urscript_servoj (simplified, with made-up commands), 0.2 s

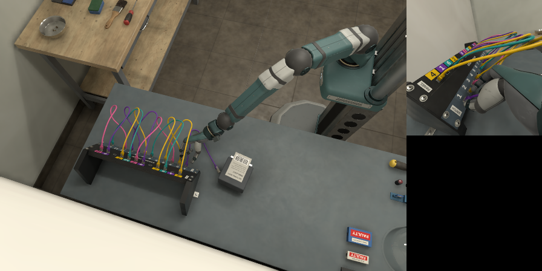R joints -46 71 59 -13 66, 617 627 925, 3 82 -57, 100 -2 2, 14, tips 15 27 124, 15 68 125, 6 44 77. Torso joints 672. Base. Camera 381 933 2090, 16 -34 -93, -95 -31 -5
servoj([-0.8005, 1.2386, 1.0302, -0.2329, 1.1579])
rq_move(217)
set_thumb([0.015, 0.027, 0.124])
set_index([0.015, 0.068, 0.125])
set_middle([0.006, 0.044, 0.077])
set_torso([0.672])
set_base([0.000, 0.000, 0.0000])

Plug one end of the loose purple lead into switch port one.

servoj([-0.8017, 1.1635, 1.1060, -0.2340, 1.1581])
rq_move(213)
set_index([0.015, 0.071, 0.125])
set_middle([0.005, 0.044, 0.079])
set_base([0.000, 0.000, -0.0001])
